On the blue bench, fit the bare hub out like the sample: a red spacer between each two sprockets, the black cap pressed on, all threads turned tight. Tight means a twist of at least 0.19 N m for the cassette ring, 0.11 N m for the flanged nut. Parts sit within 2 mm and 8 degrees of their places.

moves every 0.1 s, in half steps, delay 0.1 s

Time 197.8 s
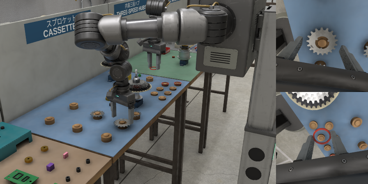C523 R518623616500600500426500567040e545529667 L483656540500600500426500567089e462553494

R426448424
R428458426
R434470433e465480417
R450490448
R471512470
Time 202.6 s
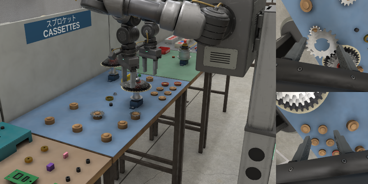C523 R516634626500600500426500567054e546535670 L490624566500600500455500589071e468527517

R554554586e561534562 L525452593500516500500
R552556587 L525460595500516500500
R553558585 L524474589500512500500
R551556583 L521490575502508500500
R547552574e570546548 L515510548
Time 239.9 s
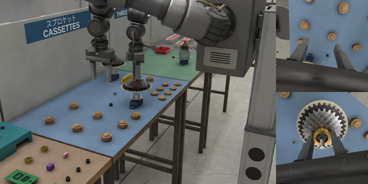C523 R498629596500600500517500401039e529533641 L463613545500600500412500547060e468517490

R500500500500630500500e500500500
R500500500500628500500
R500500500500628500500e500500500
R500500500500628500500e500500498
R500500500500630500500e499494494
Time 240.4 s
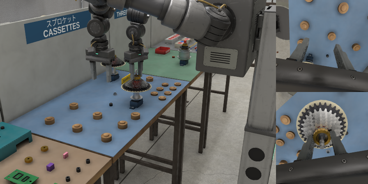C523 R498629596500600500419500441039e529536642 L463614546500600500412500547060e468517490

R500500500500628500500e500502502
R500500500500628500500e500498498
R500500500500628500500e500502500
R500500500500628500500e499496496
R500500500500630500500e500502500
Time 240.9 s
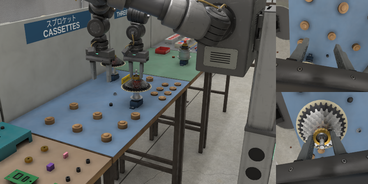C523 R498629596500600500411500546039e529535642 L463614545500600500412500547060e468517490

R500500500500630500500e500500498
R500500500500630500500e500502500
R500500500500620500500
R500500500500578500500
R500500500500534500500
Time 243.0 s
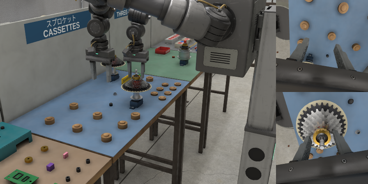C523 R498629596500600500402500521052e529529639 L463614545500600500412500547060e468517490

R500498500500374500500
R500498500500374500500e502472479
R502500500500374500500
R500500500500374500500e500490492
R502500500500374500500
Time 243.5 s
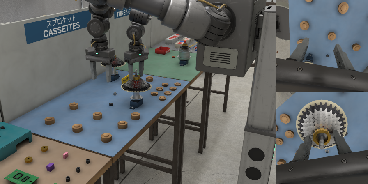C523 R498629596500600500436500423052e530521634 L463614545500600500412500547060e468517490

R500500500500374500500e500500502
R500500502500374500500e501502504
R500500500500374500500e500502502
R500500500500374500500e500500500
R500500500500374500500e500498498
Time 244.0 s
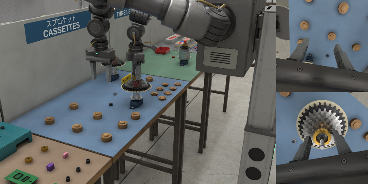C523 R498629596500600500539500408052e530521634 L463614546500600500412500547060e468517490

R500500500500374500500e500502502
R500498500500372500500e500500500
R500498500500374500500e500502502
R500498500500374500500
R502502500500374500500e500500500
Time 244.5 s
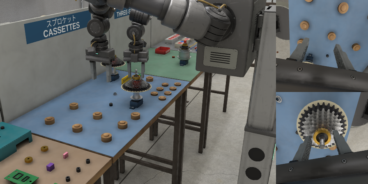C523 R498629596500600500600500491052e530521634 L463614545500600500412500547060e468517490

R500500500500398500460
R500500500500444500460
R500498502500482500460
R500500500500498500461
hold
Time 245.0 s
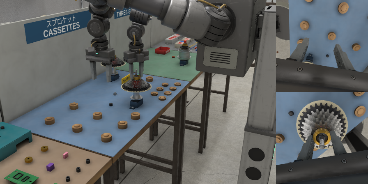C523 R498629596500600500588500547039e530520633 L463614545500600500412500547060e468517490

hold
R500500500500528500500
R500500500500574500500
R500500500500610500500
R500500500500622500500
R500500500500624500500
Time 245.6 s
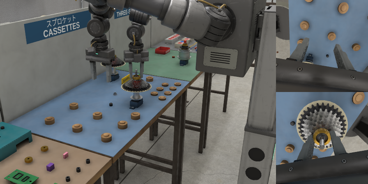C523 R498629596500600500600500506038e530523635 L463614545500600500412500547060e468517490

R500500500500626500500
R500500500500628500500
R500500500500626500500
R500500500500626500500
R500500500500626500500e498526511
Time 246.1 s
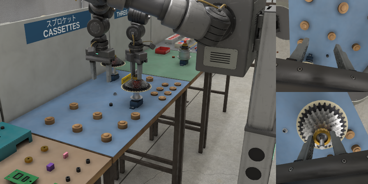C523 R498629596500600500561500421038e529531640 L463614545500600500412500547060e468517490

R500500500500628500500
R500500500500628500500e501506506
R500500500500626500500
R500500500500626500500e499498496
R500500500500628500500e500498498
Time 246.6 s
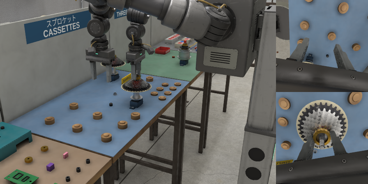C523 R498629596500600500450500414038e529536642 L463614545500600500412500547060e468517490

R500500500500626500500e500498498
R500500500500626500500e500500498
R500500500500626500500
R500500500500626500500e500498498
R500500500500628500500e500498498
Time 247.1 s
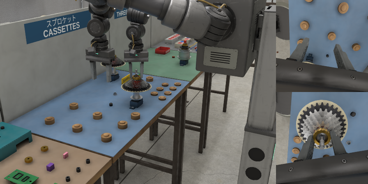C523 R498629596500600500400500504038e529536642 L463613545500600500412500547060e468517490

R500500500500628500500e498492492
R500500500500626500500
R500500500500624500500e501506504
R500500500500628500500e499502496
R500500500500600500500
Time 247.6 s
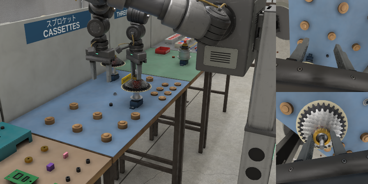C523 R498629596500600500458500591038e529537643 L463614545500600500412500547060e468517490

R500500500500556500500
hold
hold
hold
R500500500500500500514
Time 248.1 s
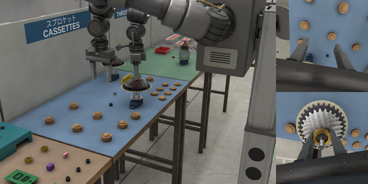C523 R498629596500600500503500600038e529537643 L463613545500600500412500547060e468517490

hold
hold
hold
R500500500500474500500
R500500500500428500500e500478490
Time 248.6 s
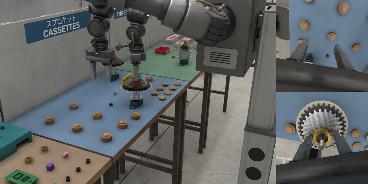C523 R498629596500600500503500600052e529537643 L463614545500600500412500547060e468517490

R500498500500390500500
R502498500500374500500
R502500500500374500500
R500500500500374500500e500470482
R500500500500372500500
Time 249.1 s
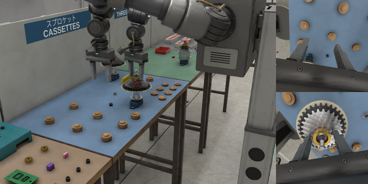C523 R498629596500600500420500560052e529532640 L463614545500600500412500547060e468517490

R500498500500372500500
R502498500500374500500e502470481
R500498500500374500500
R500500500500374500500
R500500500500372500500
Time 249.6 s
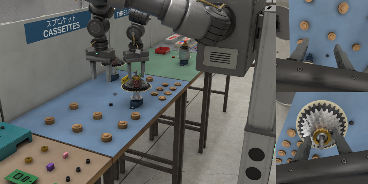C523 R498629596500600500410500456052e530524636 L463614545500600500412500547060e468517490

R500500500500374500500e502488491
R502500500500374500500e501502504
R502500502500374500500
R500498502498372500500e501500504
R500500500500374500500e500498500
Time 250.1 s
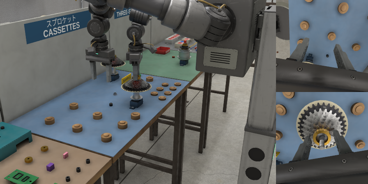C523 R498629596500600500497500400052e530521634 L463613546500600500412500547060e468517490

R500500500500374500500e499506504
R500500500500374500500e500502502
R500500500500372500500e500500502
R500500500500374500500e500498498
R500500500500374500500e500498498
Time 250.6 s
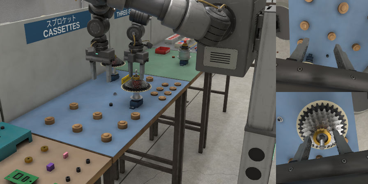C523 R498629596500600500588500452052e530522634 L463613545500600500412500547060e468517490

R500500500500374500500e500502502
R500498500500374500500e502496500
R500498500500400500460e500500500
R500500500500444500460
R500500500500484500460
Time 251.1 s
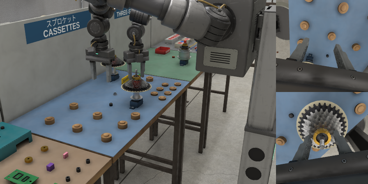C523 R498629596500600500589500545052e530521634 L463613545500600500412500547060e468517490

hold
hold
R500500500500500500461
hold
hold
R500500500500526500500
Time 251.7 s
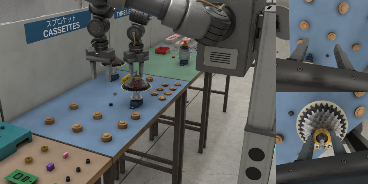C523 R498629596500600500588500548038e530521634 L463614545500600500412500547060e468517490

R500500500500572500500
R500500500500610500500
R500500500500624500500
R500500500500626500500
R500500500500626500500
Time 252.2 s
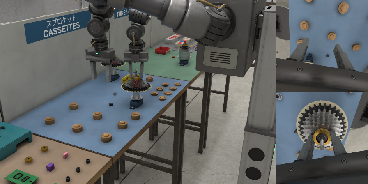C523 R498629596500600500597500476038e529526637 L463614546500600500412500547060e468517490

R500500500500626500500
R500500500500628500500e499526513
R500500500500626500500
R500500500500626500500
R500500500500626500500e500522510
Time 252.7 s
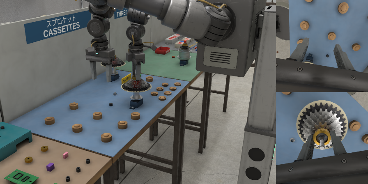C523 R498629596500600500524500403038e529533641 L463613545500600500412500547060e468517490

R500500500500628502500e500504502
R500500500500628502500
R500500500500628500500e500498500
R500500500500628500500e500500500
R500500500500626500500e499494494
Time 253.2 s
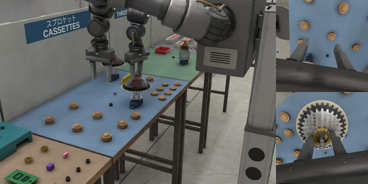C523 R498629596500600500424500435038e529536642 L463613545500600500412500547060e468517490

R500500500500626500500e500502500
R500500500500628500500e500496498
R500500500500626500500e500500500
R500500500500626500500e500502500
R500500500500626500500e500502500
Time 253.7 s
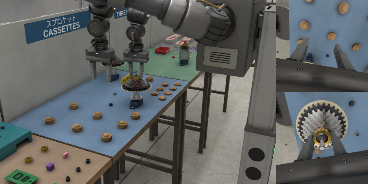C523 R498629596500600500407500537038e529535642 L463614545500600500412500547060e468517490

R500500500500626500500e500500500
R500500500500626500500e500498500
R500500500500626500500
R500500500500600500500e501510506
R500500500500556500500
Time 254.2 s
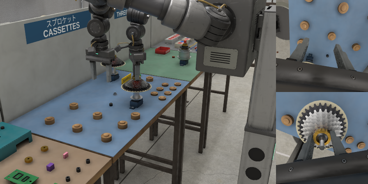C523 R498629596500600500488500599038e529536642 L463614545500600500412500547060e468517490

hold
hold
hold
R500500500500500500514
hold
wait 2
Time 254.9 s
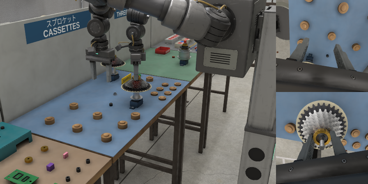C523 R498629596500600500502500600039e529537643 L463614545500600500412500547060e468517490

hold
hold
R502500500500492500500
R502500500500452500500
R500500500500406500500
R500498500500380500500e500474490
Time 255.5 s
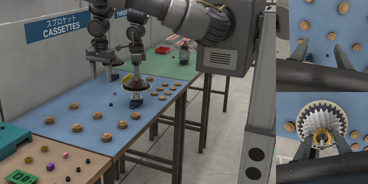C523 R498630596500600500491500600052e529537642 L463614545500600500412500547060e468518490

R500498500500372500500
R500500500500374500500e501468485
R502500500500374500500
R502498500500374500500
R500498500500372500500e502468483
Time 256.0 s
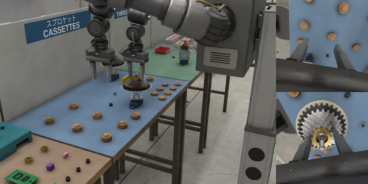C523 R498630596500600500413500550052e529530639 L463614545500600500412500547060e468517490

R500500502500374500500
R500500500500374500500
R500500500500372500500e502472479
R500500500500372500500e503476485
R500498500500374500500e502486491
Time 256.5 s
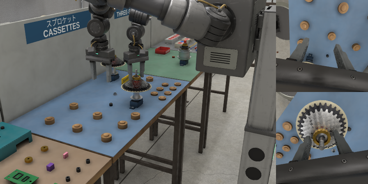C523 R498630596500600500422500437052e530523635 L463614545500600500412500547060e468517490

R502500500500374500500e501502504
R500500500500372500500
R500500500500374500500e499504504
R500498500500374500500
R500500502500374500500e501502504
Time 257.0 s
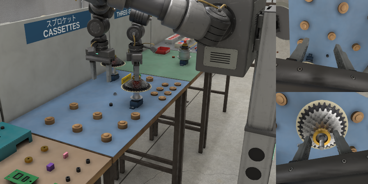C523 R498629596500600500520500402052e530521633 L463613546500600500412500547060e468517490

R500500500500372500500e500502502
R500500500500374500500e501502504
R500498500500374500500e500500502
R502500500500372500500e500498498
R500500500500374500500e500500500
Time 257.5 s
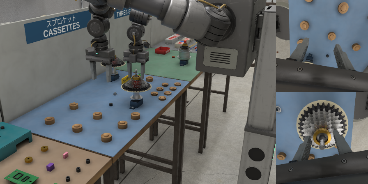C523 R498629596500600500596500472052e530522634 L463614546500600500412500547060e468517490

R500500500500382500460e500498498
R500500500500422500460
R500500500500468500460
R500500500500494500460
R500500500500500500490
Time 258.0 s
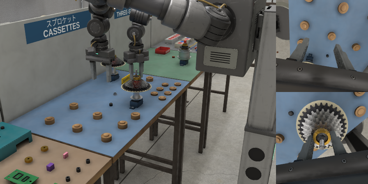C523 R498629596500600500588500548039e530521633 L463614545500600500412500547060e468517490

R500500500500500500490
R500500500500508500490
R500500500500548500500
R500500500500594500500
R500500500500620500500
R500500500500626500500
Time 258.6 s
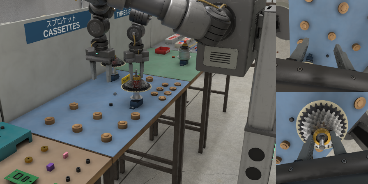C523 R498629596500600500598500520038e530523635 L463614545500600500412500547060e468517490

R500500500500626500500
R500500500500628500500
R500500500500628500500
R500500500500628500500e499528513
R500500500500626500500
